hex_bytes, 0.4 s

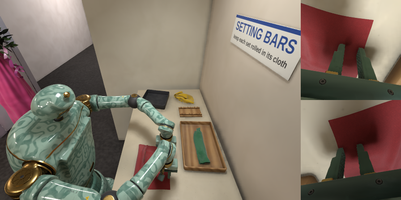R 36 764 408, -1 100 0, -100 -1 9, 24. L 49 764 548, -2 100 -1, 100 2 -8, 24. Base. Camera 786, -3 57 82, 100 5 0

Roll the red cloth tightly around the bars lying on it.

7F5799825800800800C8C7FB867822800800800C8C800800800
